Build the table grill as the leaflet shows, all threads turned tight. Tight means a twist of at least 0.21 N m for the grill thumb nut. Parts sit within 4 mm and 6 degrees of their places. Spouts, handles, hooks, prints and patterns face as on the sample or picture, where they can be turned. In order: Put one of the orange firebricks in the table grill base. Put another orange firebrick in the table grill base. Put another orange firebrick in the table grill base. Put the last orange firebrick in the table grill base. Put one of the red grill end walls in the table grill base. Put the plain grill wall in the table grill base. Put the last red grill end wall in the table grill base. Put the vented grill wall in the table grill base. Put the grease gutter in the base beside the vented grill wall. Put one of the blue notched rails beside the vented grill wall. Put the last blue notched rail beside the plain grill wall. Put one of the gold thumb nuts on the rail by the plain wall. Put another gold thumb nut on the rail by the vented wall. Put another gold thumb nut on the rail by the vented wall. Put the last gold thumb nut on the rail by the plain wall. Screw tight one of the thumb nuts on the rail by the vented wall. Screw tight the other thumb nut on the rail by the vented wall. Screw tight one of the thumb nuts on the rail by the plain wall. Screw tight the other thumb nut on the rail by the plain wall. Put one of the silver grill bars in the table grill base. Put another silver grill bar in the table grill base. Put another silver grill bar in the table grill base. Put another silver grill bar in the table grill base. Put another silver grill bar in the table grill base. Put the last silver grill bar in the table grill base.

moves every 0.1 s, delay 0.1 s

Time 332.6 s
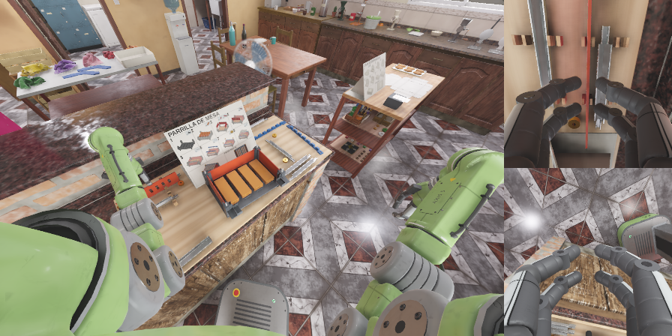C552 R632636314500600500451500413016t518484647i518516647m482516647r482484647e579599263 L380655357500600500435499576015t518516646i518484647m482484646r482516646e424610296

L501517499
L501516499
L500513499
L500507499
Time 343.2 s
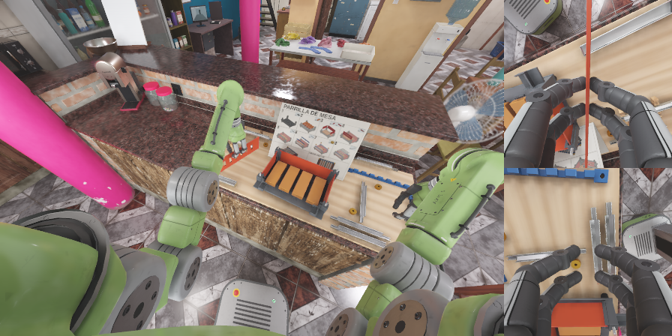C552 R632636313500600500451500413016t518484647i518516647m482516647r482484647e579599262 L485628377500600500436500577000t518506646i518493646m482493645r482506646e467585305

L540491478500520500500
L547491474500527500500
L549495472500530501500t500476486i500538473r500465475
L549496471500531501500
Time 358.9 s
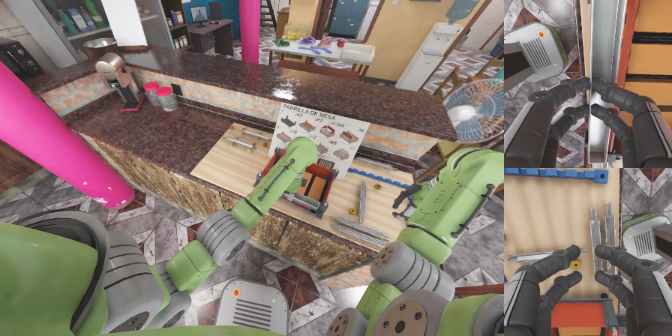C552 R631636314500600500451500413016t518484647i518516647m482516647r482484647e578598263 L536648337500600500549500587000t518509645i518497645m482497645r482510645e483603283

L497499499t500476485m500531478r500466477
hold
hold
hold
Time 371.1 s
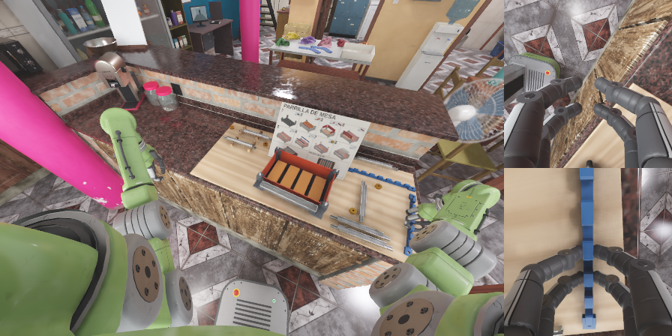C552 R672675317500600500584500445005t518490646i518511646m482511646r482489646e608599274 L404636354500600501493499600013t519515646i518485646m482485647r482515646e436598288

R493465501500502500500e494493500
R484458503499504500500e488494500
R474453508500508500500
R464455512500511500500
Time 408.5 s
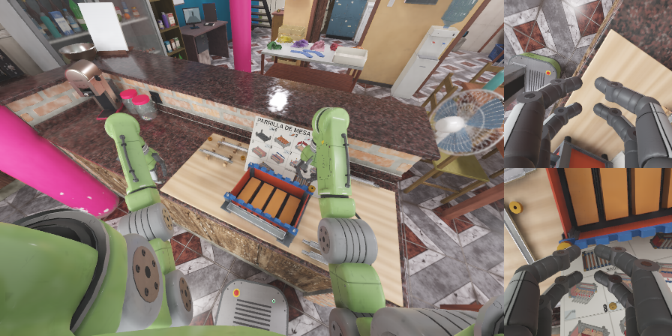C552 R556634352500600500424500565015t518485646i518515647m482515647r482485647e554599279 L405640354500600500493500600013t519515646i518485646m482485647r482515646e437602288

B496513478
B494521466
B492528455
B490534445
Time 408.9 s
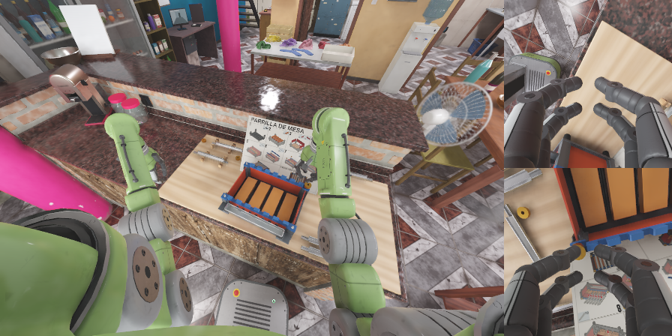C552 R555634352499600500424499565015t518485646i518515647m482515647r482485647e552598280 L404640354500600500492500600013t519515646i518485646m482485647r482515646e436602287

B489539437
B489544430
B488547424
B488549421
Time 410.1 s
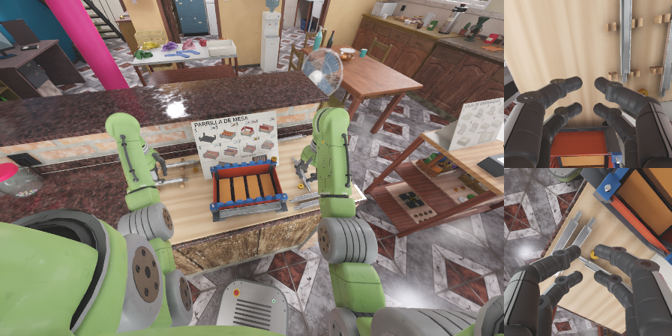C552 R556633352500600500424500565015t518485646i518515647m482515647r482485647e555599281 L405640354500600500493500600013t519515646i518485646m482485647r482515646e439602288

B494521466
B496513478
B498506489
hold
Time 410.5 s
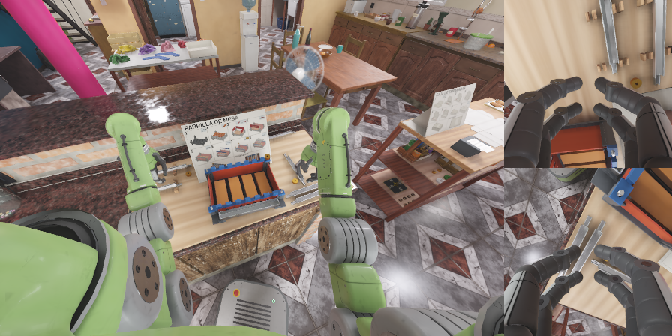C552 R557633352500600500424500565015t518485646i518515647m482515647r482485647e555599280 L405640354500600500493500600013t519515646i518485646m482485647r482515646e439602288

hold
hold
hold
hold
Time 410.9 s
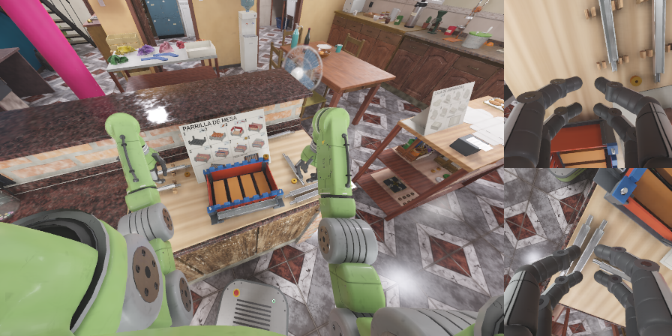C552 R556634352500600500424499565015t518485646i518515647m482515647r482485647e553599279 L405640354500600500493500600013t519515646i518485646m482485647r482515646e437602288

hold
hold
hold
hold
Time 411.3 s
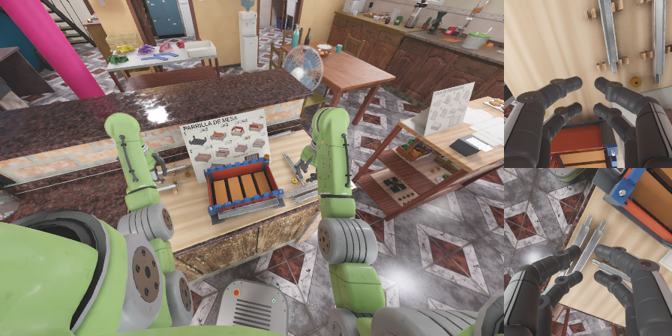C552 R556633352500600500424500565015t518485646i518515647m482515647r482485647e554599279 L405640354500600500492500600013t519515646i518485646m482485647r482515646e438602288

hold
R503507503500501500500t500497500i500504500m500504500r500496500
R504516508500503500500e502511510
R503528516500505500500e501513513
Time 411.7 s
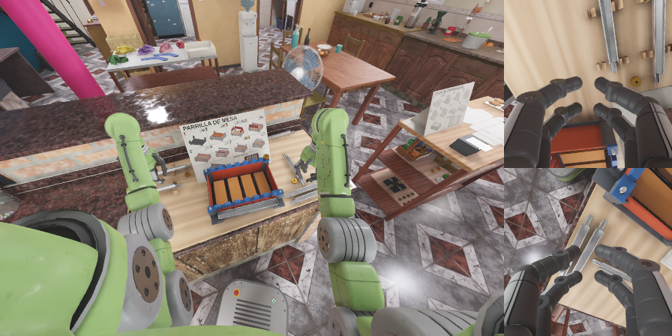C552 R556635353500600500424500565018t518483646i518517647m482517647r482484647e554599280 L405640354500600500493500600013t519515646i518485646m482485647r482515646e437602288

R502537524500507500500e501514518 Le500500502
R501542529501509500500
R501544531501510500500
R501544531501509500500
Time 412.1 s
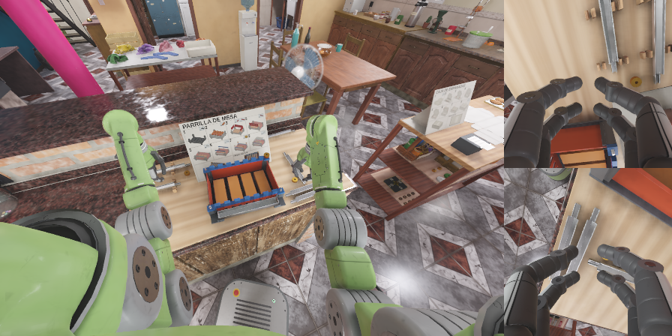C552 R557646362500600499431501572021t518482646i518519647m482519647r482481647e554603287 L405638354500600500493500600013t519515646i518485646m482485647r482515646e437600288

R501544529502508500500
R500539525502507500500
R500532520502506500500
R501520513
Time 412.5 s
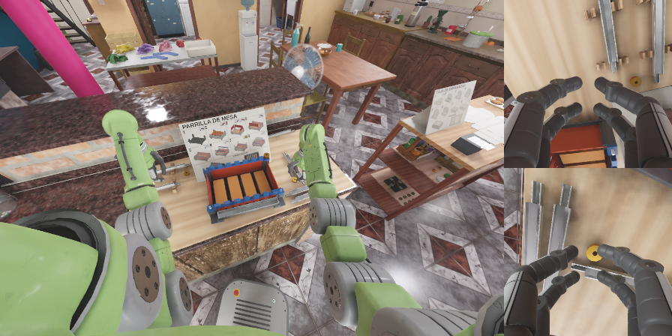C552 R557666375500600499440501580022t518482646i518519647m482519647r482481647e554608297 L405638354500600500493500600013t519515646i518485646m482485647r482515646e437600288

R501510506
R501503501501501500500
hold
hold
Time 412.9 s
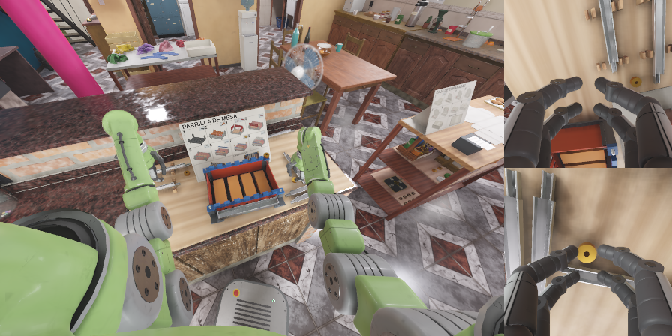C552 R557671378500600500442500582022t518482646i518519647m482519647r482481647e554608301 L405638354500600500493500600013t519515646i518485646m482485647r482515646e437600288

hold
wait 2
R501499499
R502499499
hold
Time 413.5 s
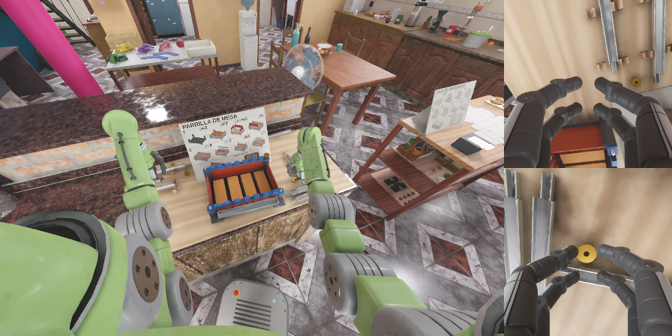C552 R557671378500600500442500582022t518482646i518519647m482519647r482481647e554608301 L405638354500600500493500600013t519515646i518485646m482485647r482515646e437600288

hold
hold
R500507496
R499514495
R499517496
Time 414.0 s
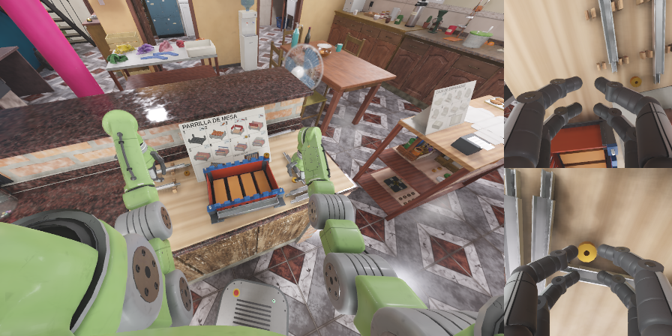C552 R558671378500600500442500582022t518482646i518519647m482519647r482481647e555609301 L405638354500600500493500600013t519515646i518485646m482485647r482515646e437600288

R500514498
R501508499
R501503498
hold
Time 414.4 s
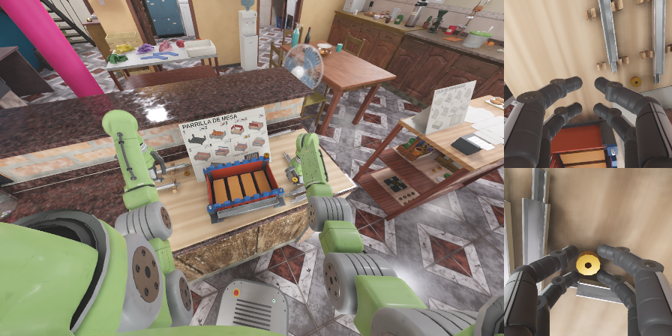C552 R557678378500600500442500582022t518482646i518519647m482519647r482481647e554611300 L405638354500600500493500600013t519515646i518485646m482485647r482515646e437600288

hold
Rt500502500i500497500m500497500r500503500
Rt500504500i500495500m500495500r500505500
R501499499t500504500i500495500m500495500r500505500
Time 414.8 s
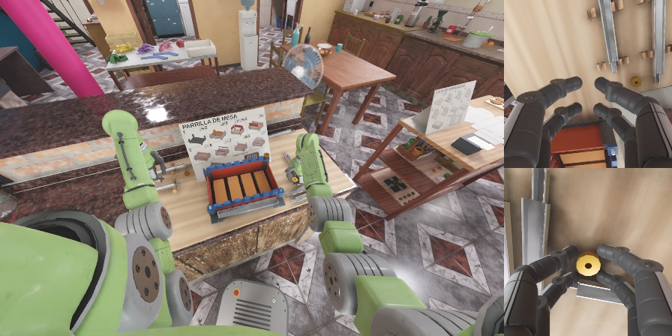C552 R557678378500600500442500582019t518483646i518518647m482518647r482482647e554611300 L405638354500600500493500600013t519515646i518485646m482485647r482515646e437600288

Rt500504501i500495500m500494500r500505500
Rt500504501i500495500m500494500r500506500
Rt500505500i500495500m500494500r500506500
Rt500506500i500494500m500494500r500506500
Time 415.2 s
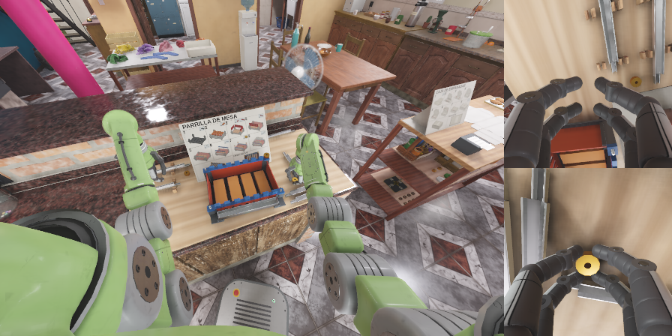C552 R557678378500600500442500582008t518488647i518512647m482511647r482488647e554611300 L405638354500600500493500600013t519515646i518485646m482485647r482515646e437600288

Rt500502499i500500499m500497499r500500499
Rt500504498i500494497m500494497r500507497
Rt500507496i500488494m500490494r500512494
Rm500491496
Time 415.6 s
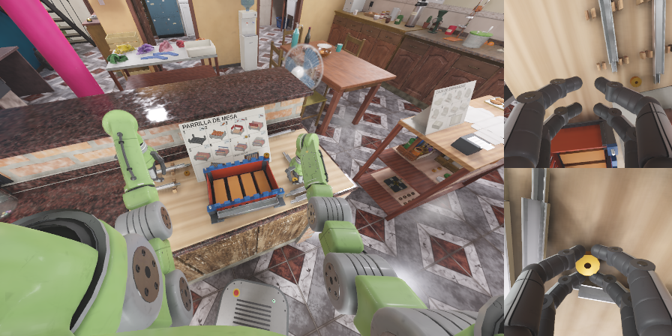C552 R557678378500600500442500582004t518491647i518511646m482508646r482490647e554611300 L405638354500600500493500600013t519515646i518485646m482485647r482515646e437600288

Rm500492496r500509496
Ri500492497m500492497
hold
hold
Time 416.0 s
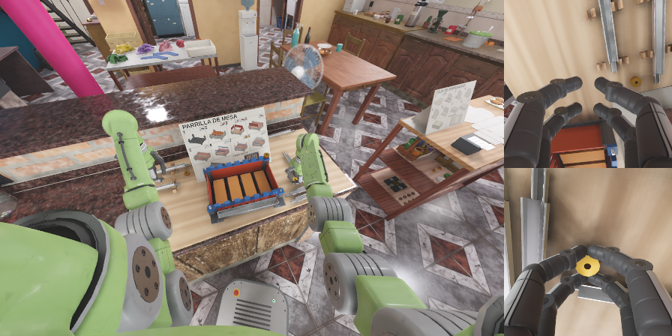C552 R557678378500600500442500582000t519492646i518507645m482506645r482493646e554611300 L405638354500600500493500600013t519515646i518485646m482485647r482515646e437600288

R501491498
R501483498500499500500
R500474497500497500500
R497471494500492500500
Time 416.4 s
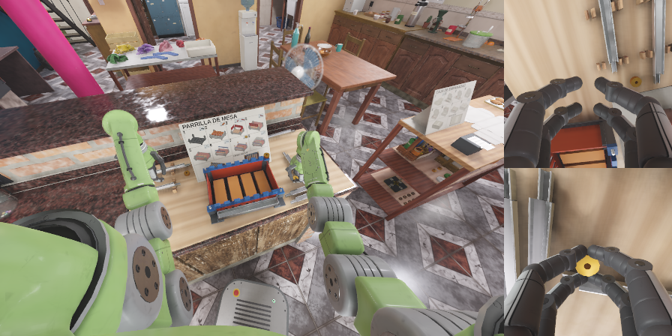C552 R557673377500600500442500581000t519492646i518507645m482506645r482493646e554610300 L405638354500600500493500600013t519515646i518485646m482485647r482515646e437600288

R493470488500484500500e497491492 Le500501502
R489472482500476500500
R486474478500471500500
R484476476499469500500
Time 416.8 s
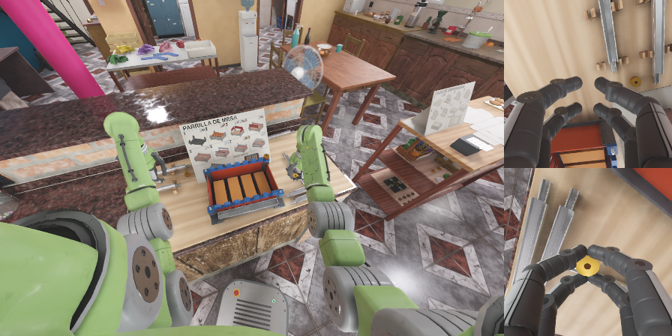C552 R554663372500600501423499563000t519492646i518507645m482506645r482493646e553610296 L405640354500600500493500600013t519515646i518485646m482485647r482515646e437601288

R484475476499468500500
R484476476499467500500
R483476476499467500500
R483476476499467499500
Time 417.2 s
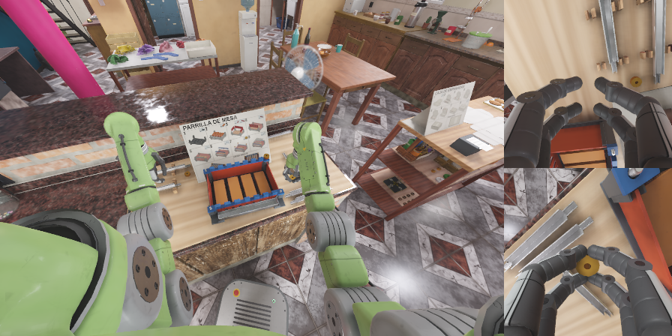C552 R547653363500600501402500522000t519492646i518507645m482506645r482493646e550608288 L405639354500600500493500600013t519515646i518485646m482485647r482515646e437602288

R483477476499467499500
R483479476499467500500
R482482475499468500500
R483486475499468500500
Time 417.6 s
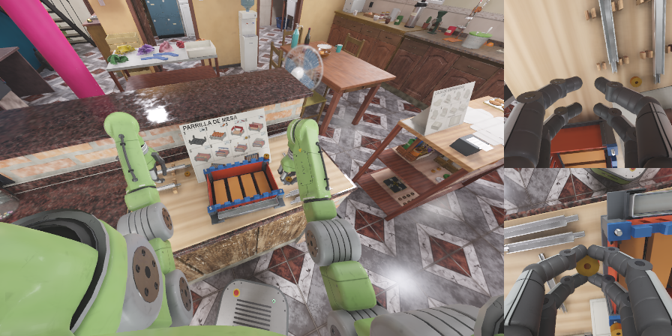C552 R539644354500600501403500476000t519492646i518507645m482506645r482493646e548603280 L405639354500600500493500600013t519515646i518485646m482485647r482515646e437602288

R485492478499472500500
R487498482499477500500e497503488
R492503487499485500500e498507493
R496503492500492500500e499506496
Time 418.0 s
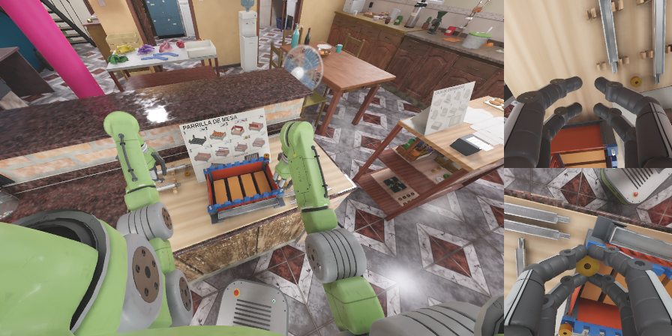C552 R533641346500600501419501442000t519492646i518507645m482506645r482493646e546600273 L405639354500600500493500600013t519515646i518485646m482485647r482515646e437601289

R499501497500497500500e500502499
Re500501501
hold
hold
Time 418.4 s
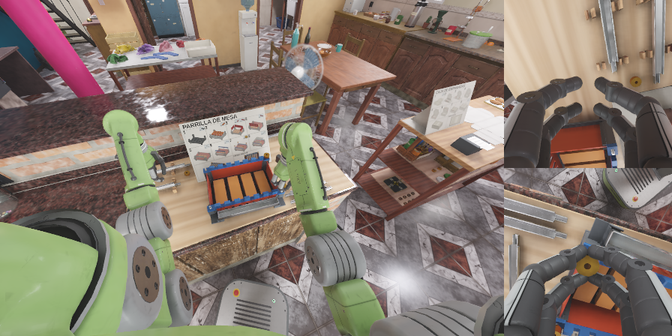C552 R532641345501600500422501438000t519492646i518507645m482506645r482493646e545601271 L405638354500600500493500600013t519515646i518485646m482485647r482515646e437600288

R500504498
R499508498
R499509498
R500508499
R500506499
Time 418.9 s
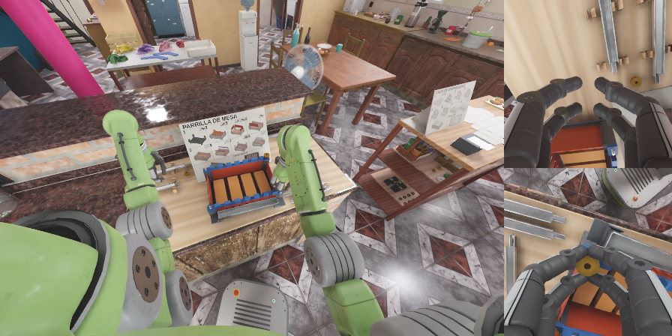C552 R531643344501600500421501438000t519492646i518507645m482506645r482493646e545603271 L405638354500600500493500600013t519515646i518485646m482485647r482515646e437600288

R500505499
R501504499
R501504499
R501502498501500500500
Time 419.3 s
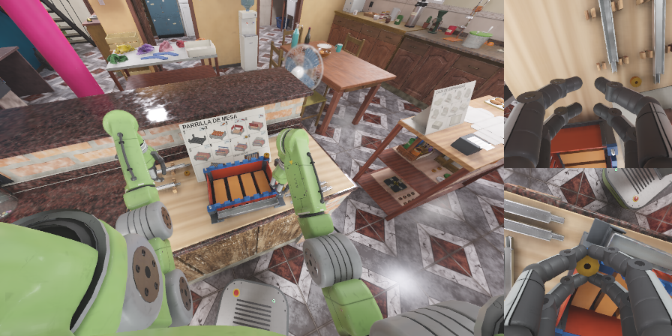C552 R531646345501600500421501438000t519492646i518507645m482506645r482493646e545605271 L405638354500600500493500600013t519515646i518485646m482485647r482515646e437600288

R501501498501503500500
R501501499500516500500
R501501499500531500500
R501501499500538500500e499502502
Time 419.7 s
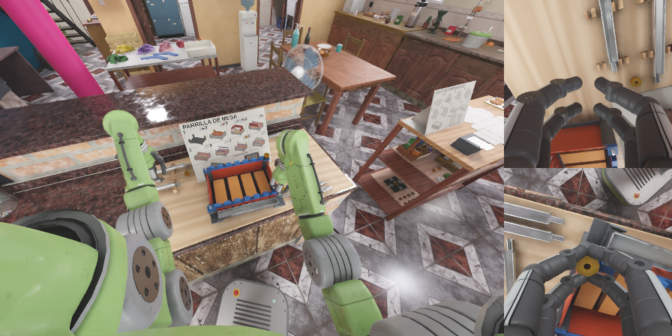C552 R531646345501600501416501445000t519492646i518507645m482506645r482493645e545606271 L405638354500600500493500600013t519515646i518485646m482485647r482515646e437600289

R501501498500537500500
R501501498500524501500
R501501498500510501500
hold
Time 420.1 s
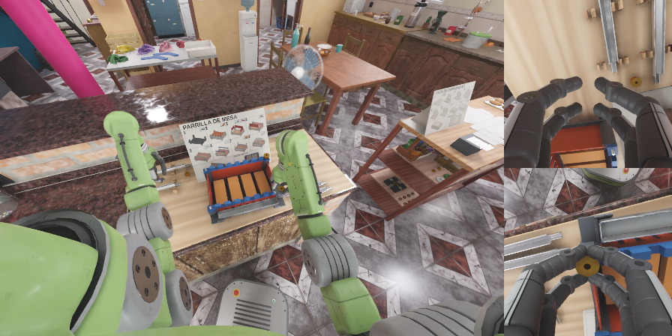C552 R531647345501600501401501487000t519492646i518507645m482506645r482493645e545608272 L405639354500600500493500600013t519515646i518485646m482485647r482515646e437601288

hold
R501499499
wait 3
Lt500502500i500497500m500498500r500502500
Rt500503499i500496499m500495498r500505498 Lt500504500i500496500m500496500r500504500
Rt500498500i500502500m500502500r500499500
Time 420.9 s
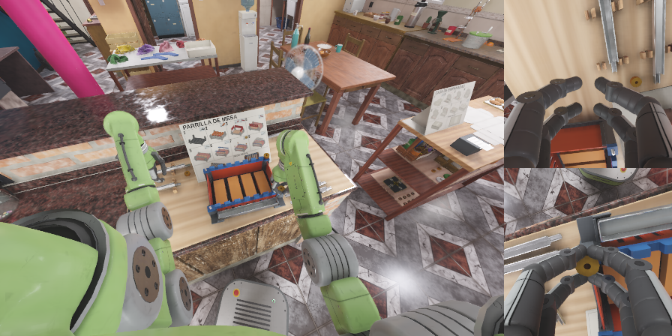C552 R531647345500600501400501491000t519492646i518507645m482506645r482493645e545608272 L405639354500600500493500600014t519515646i518485646m482485647r482516646e437601288

Rt499494501i500507501m500508501r500493501
Rt499493501i500508501m500509501r500493501
Rt499494501i500508502m500509501r500492501
Ri500506501m500504500
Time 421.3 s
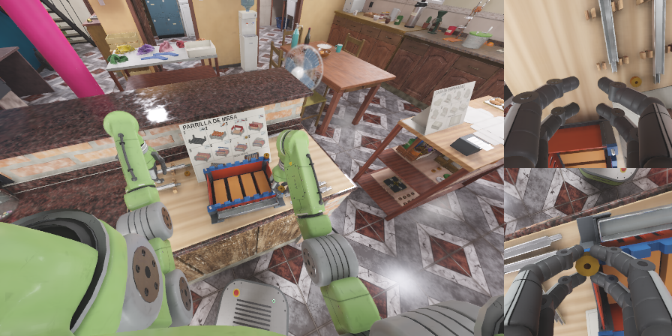C552 R531647345500600501400501491006t519488646i518510645m482510646r482490646e545608272 L405639354500600500493500600021t519519646i518482646m482482647r482519646e437601288

Rt500499500i500502500m500501500r500498500
Rt500501500i500499500m500499500r500501500 L502499499
R501494498r500501500 L508498502
R501487498 L516497507
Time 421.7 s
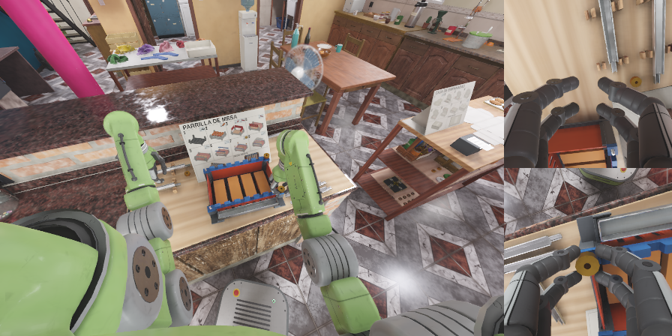C552 R531647345500600501400501491016t518484647i518516647m482516646r482484647e545608272 L405639354500600500493500600021t519519646i518481646m482481647r482519646e437601288

R503481498 L526495509
R505478498 L535493507
R518481499 L537495502
R533485500 L534499498
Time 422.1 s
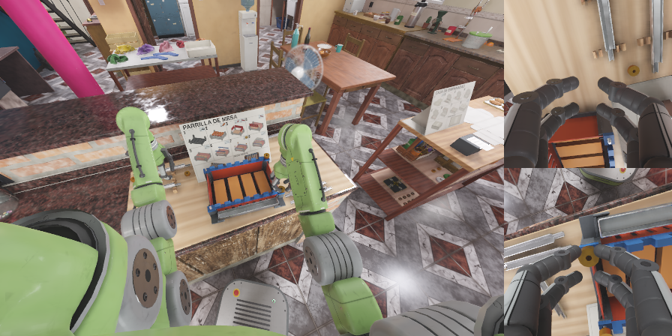C552 R532641345501600501400501491014t518485647i518515647m482515647r482485647e546603272 L413637357500600500492500600021t519519646i518481646m482481647r482519646e441599289

R545492500 L525503497e509505496
R552498500e509496501 L513504498e504509500
R555503501500500499500 L504504498
R555504501501500499500 L501501499
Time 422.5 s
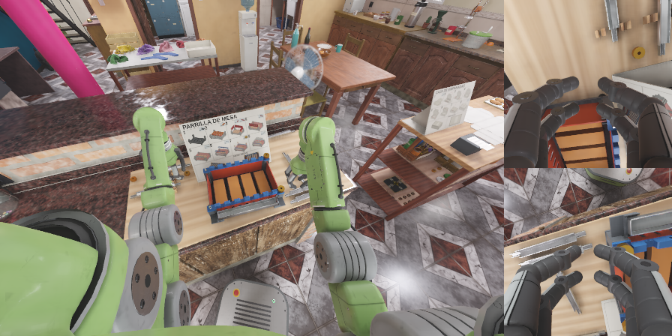C552 R549636345500600501400500491014t518485647i518515647m482515647r482485647e551599272 L424637357500600500492500600021t519519646i518481646m482481647r482519646e445600287

R555505499
R555504495
R554503490
R553501486
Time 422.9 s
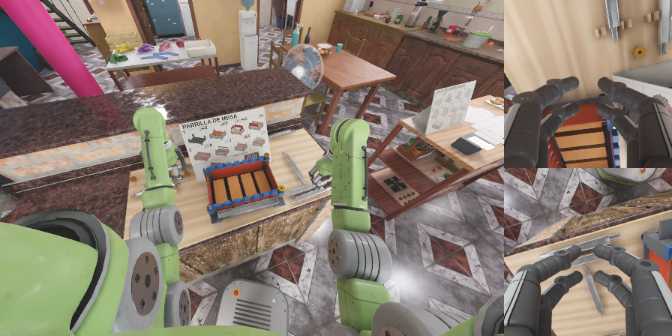C552 R569638345500600501400501491014t518485647i518515647m482515647r482485647e559599272 L425638357500600500493500600021t519519646i518481646m482481647r482519646e445600287

R553499482
R551497479
R549496475
R547495473
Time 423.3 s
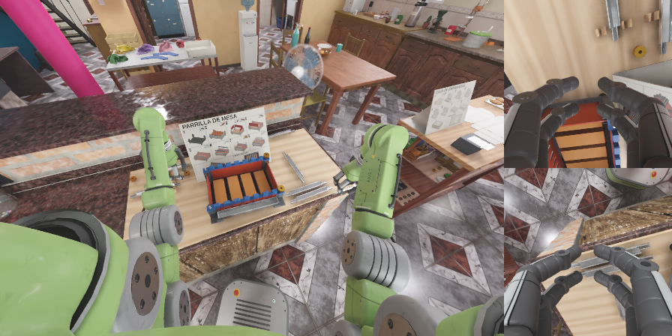C552 R594638339500600502400500491014t518485647i518515647m482515647r482485647e565599269 L425637357500600500493500600021t519519646i518481646m482481647r482519646e445600287

R546494470499500500500
R545493469
R545494468
R544496468
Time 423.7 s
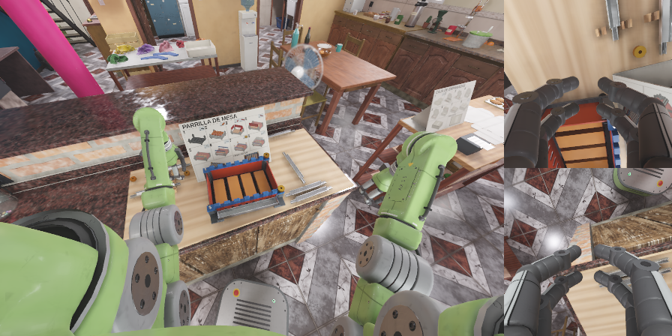C552 R613636327500600501400500491014t518485647i518515647m482515647r482485647e572597265 L425637357500600500493500600021t519519646i518481646m482481647r482519646e445600287

R539500472499500500500
R532504477
R520506485
R509506492
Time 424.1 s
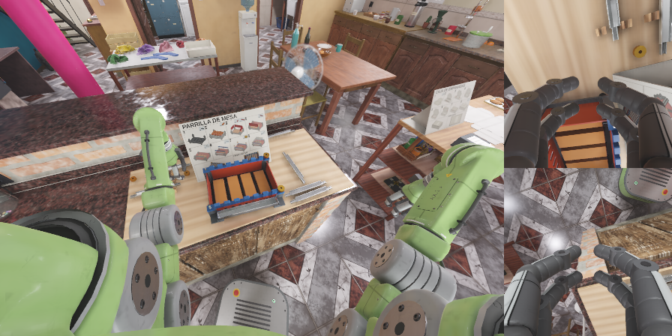C552 R630636316499600500400499491014t518485647i518515647m482515647r482485647e578596263 L424637357500600500493500600021t519519646i518481646m482481647r482519646e444600287

R502503497 L499500499
hold
hold
hold
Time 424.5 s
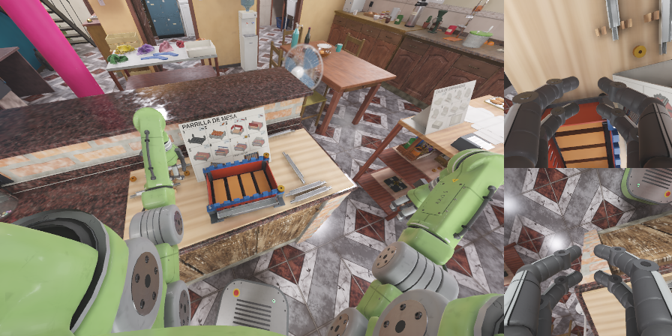C552 R632637314500600500400500491014t518485647i518515647m482515647r482485647e579597262 L424637357500600500493500600021t519519646i518481646m482481647r482519646e444601287

hold
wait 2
R498500499 L501500499
hold
hold
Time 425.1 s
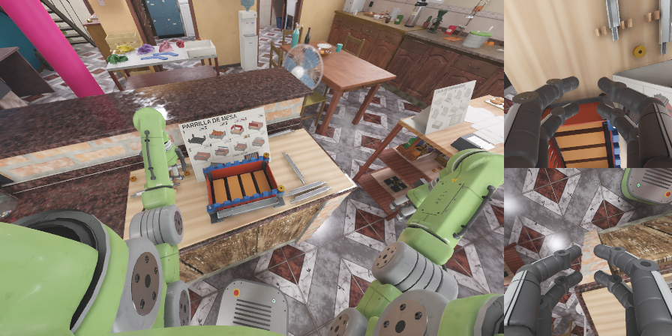C552 R632638314500600500400500491014t518485647i518515647m482515647r482485647e579597262 L425638357500600500493500600021t519519646i518481646m482481647r482519646e445601287

hold
B499502500
B497508500
B494519500
